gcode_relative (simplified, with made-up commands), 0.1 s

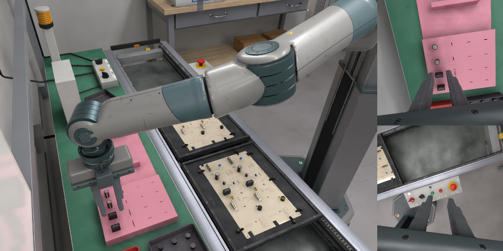R 516 -257 286, 0 0 -100, 2 -100 0, 36. L 697 600 60, 0 -2 -100, -89 -46 1, 30. Base. Camera 491 1034 662, 4 -79 -62, -100 -6 1

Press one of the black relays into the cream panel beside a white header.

G4 P0
